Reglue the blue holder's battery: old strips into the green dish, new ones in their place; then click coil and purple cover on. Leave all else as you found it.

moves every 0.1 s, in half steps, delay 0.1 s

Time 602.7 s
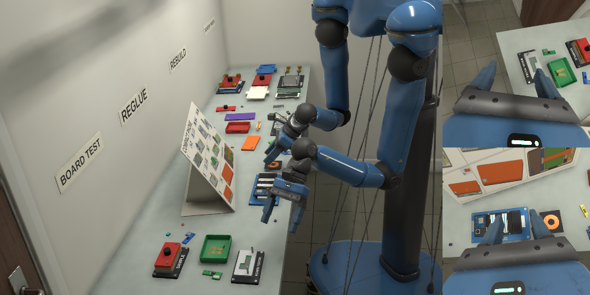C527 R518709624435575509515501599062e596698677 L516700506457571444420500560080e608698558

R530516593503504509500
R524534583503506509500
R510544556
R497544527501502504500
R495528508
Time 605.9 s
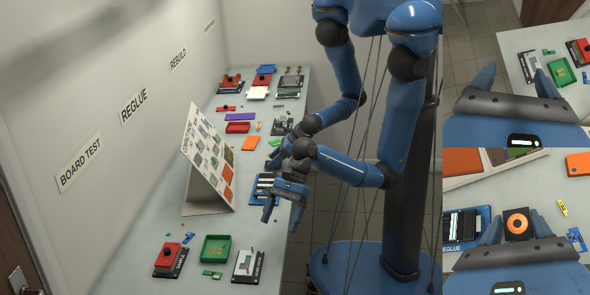C527 R522727645430571513518500598059e617688696 L516699506457571444420500560080e608698558

R500474500
R502482499
hold
hold
hold
R499478498500502500500
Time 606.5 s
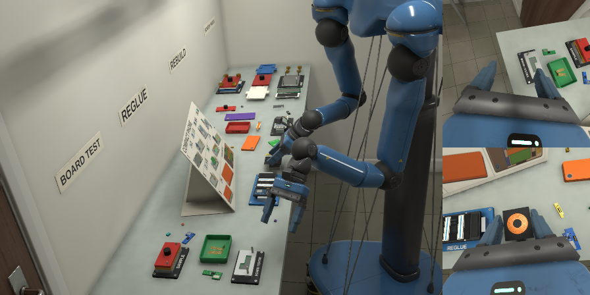C527 R522723645430571513518500598059e616688696 L516699506457571444420500560080e608698558

R498456494500504500500
R494444472
R489440447500498500500
R484458423500496500500
R481480409500494500500
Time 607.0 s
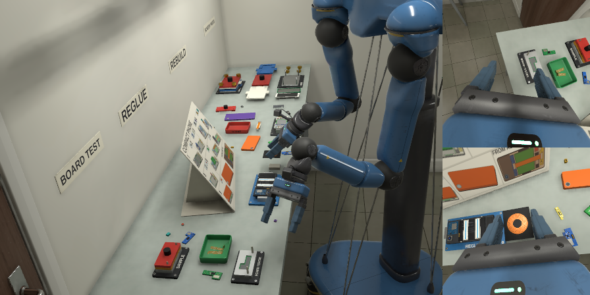C527 R520711639430571513519500598059e608692691 L516699506457571444420500560080e608698558

R479494403
R479504403500498500500
R480520411
R479534425500502500500
R479542454500506500500
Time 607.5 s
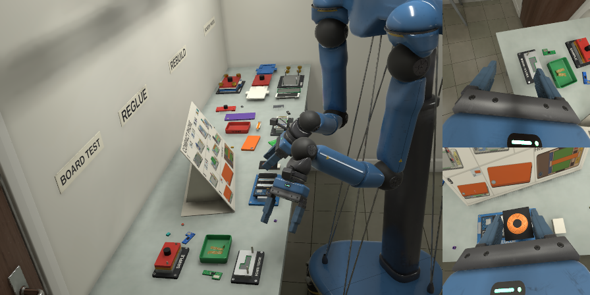C527 R515711613430571512516499599059e591699672 L516700506457571444420500560080e608698558

R485542482498508501500
R493526498
hold
R501500502499500498500
hold
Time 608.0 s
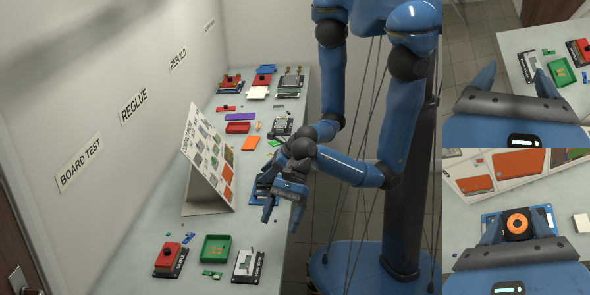C527 R511719607430570515520500598059e588699666 L516699506457571444420500560080e608698558

R500500500
hold
hold
hold
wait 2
R500510500
